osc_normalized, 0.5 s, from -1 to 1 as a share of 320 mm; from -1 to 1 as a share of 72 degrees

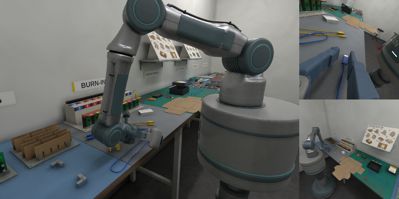R 380 164 835, 6 -92 -39, -99 -10 9, 28. Base. Camera -16 713 1177, 54 -80 -27, -83 -56 0

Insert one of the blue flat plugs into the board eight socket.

[-0.014, -0.013, -0.027, 0.000, 0.000, 0.000, 0.38, 0.000, 0.000, 0.000]
